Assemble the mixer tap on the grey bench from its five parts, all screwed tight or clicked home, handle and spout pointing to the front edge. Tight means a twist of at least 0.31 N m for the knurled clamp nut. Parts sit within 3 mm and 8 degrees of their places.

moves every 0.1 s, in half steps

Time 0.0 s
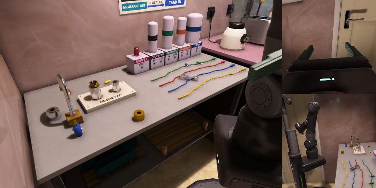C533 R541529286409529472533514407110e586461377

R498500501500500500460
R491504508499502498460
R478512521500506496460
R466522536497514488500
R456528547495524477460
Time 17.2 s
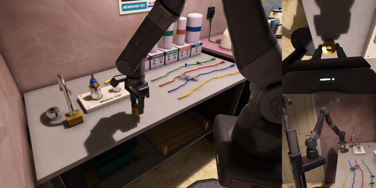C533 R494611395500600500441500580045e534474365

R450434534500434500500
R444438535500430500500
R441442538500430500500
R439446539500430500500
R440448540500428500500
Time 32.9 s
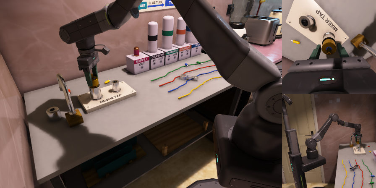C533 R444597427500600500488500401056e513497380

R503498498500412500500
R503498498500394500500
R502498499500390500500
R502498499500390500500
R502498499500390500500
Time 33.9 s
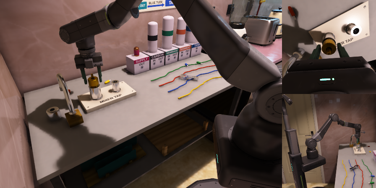C533 R444597427500600500597500524056e513497380

R502498499500388500500
R502498499500390500500
R502498499500390500500
R502498499500390500500
R502500499500390500500
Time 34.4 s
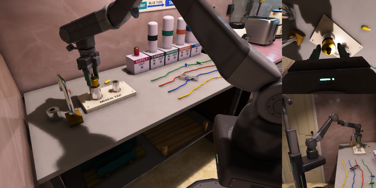C533 R444597427500600500517500599056e513497380

R502500499500390500500
R502498499500390500500
R502498499500390500500
R501498497500390500500
R501498497500390500500
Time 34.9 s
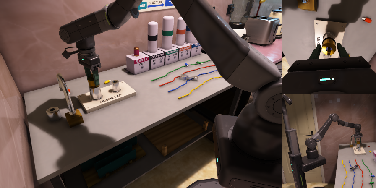C533 R444597427500600500423500564056e513498380

R502498499500390500500
R502498499500388500500
R502498499501388502500
R502498499501390502500
R503498498500390500500
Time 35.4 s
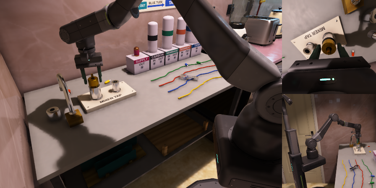C533 R444597427500600500406500466056e513497380

R502498499500390500500
R502498499500398500500
R502498499500436500500
hold
R502498499500496500500
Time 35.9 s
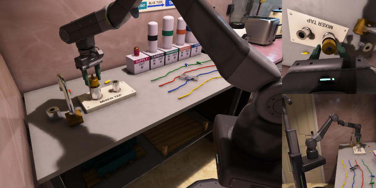C533 R444597427500600500442500419056e513497380

R502498499500500500500
R502498499500502500482
hold
R502500499
hold
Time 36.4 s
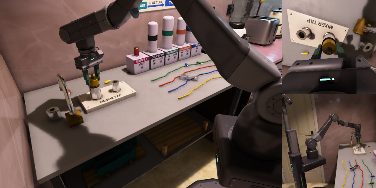C533 R444597427500600500442500419045e513497380

hold
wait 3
R502498499500506500490
R502498499500546500500
R502498499500588500500
R502498499500606500500
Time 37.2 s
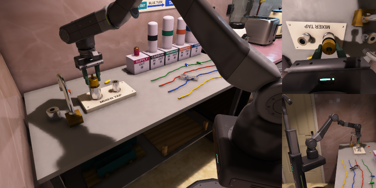C533 R444597427500600500418500443045e513497380

R502498499500610500500
R502498499500612500500
R502498499500610500500
R502498499500610500500
R502498499500610500500
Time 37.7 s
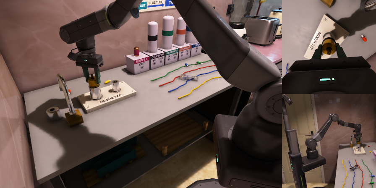C533 R444597427500600500409500542045e513497380

R502498499500610500500
R502498499500612500500
R502498499500612500500
R502498499500610500500
R502498499500610500500
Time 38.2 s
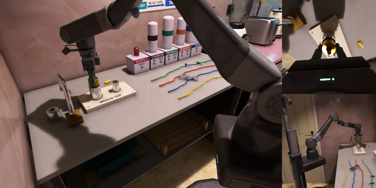C533 R444597427500600500491500600045e513497380

R502498499500610500500
R502498499500610500500
R502498499500612500500
R502498499500612500500
R502498499500610500500
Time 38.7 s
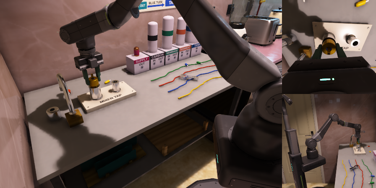C533 R444597427500600500582500557045e513497380

R502498499500610500500
R502498499500610500500
R502498499500610500500
R502498499500612500500
R502498499500612500500
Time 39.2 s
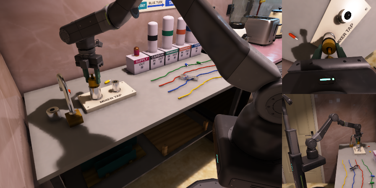C533 R444597427500600500591500458045e513497380

R502498499500610500500
R502498499500610500500
R502498499500610500500
R502498499500610500500
R502498499500602500500
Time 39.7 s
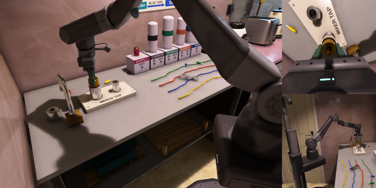C533 R444597427500600500509500400045e513497380

R502498499500564500500
hold
R502498499500504500500
hold
hold
R502498499500500500511
